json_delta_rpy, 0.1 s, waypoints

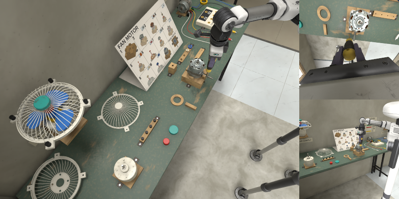R 681 -29 212, 1 -1 -100, 34 -94 1, 31. Base. Camera 563 596 913, 31 -39 -87, -84 -53 -6

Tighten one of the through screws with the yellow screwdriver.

{"arm": {"position": {"x": -4.2, "y": -2.7, "z": 15.0}, "rotation": {"roll": -0.1, "pitch": 0.7, "yaw": 24.5}, "grip": 0.19}, "base": {"forward": 0.0, "left": 0.2, "turn_left": 0.0}}
